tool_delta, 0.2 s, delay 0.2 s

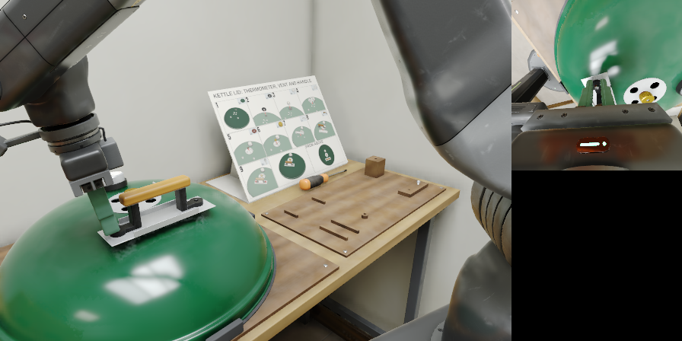R -215 253 466, 14 99 8, -48 0 88, 13. Camera 410, -1 36 93, 100 2 0

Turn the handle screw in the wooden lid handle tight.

R497493501485500405500
